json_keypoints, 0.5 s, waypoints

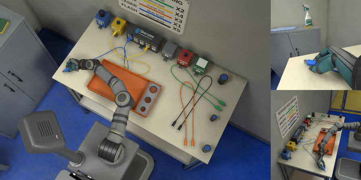R 365 518 11, -62 40 -67, 54 84 0, 6, tips 13 25 104, 13 52 106, 5 37 62. Base. Camera -29 -249 1619, 28 20 -94, 50 -87 -3
{"arm": {"points": [439.6, 470.2, 91.1, 357.5, 507.5, 10.9, 371.7, 529.5, 10.8], "thumb": [13.3, 25.5, 104.2], "index": [13.2, 51.8, 105.6], "middle": [5.1, 36.8, 62.3]}, "base": [0.0, 0.0, 0.000]}

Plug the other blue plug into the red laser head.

{"arm": {"points": [439.9, 470.1, 90.5, 359.4, 510.0, 10.3, 370.3, 526.8, 10.2], "thumb": [14.7, 44.4, 97.3], "index": [16.1, 32.6, 97.4], "middle": [5.1, 36.8, 59.8]}, "base": [0.0, -0.1, 0.000]}
